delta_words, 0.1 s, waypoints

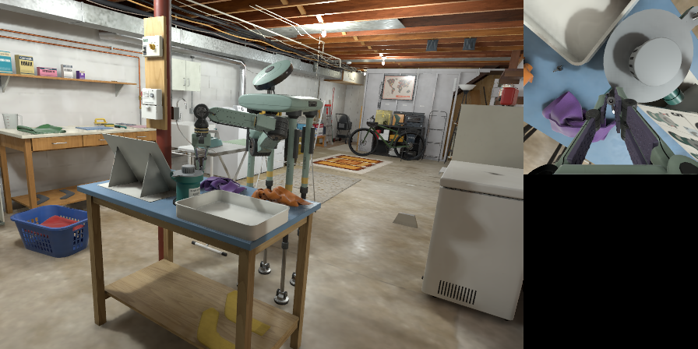R -264 316 1505, 0 100 0, -99 0 -17, 12. Base. Camera 478, 1 22 97, 100 -5 0

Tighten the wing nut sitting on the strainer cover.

R right 1 up 1 near 1 cw 29 close 11 B500500500
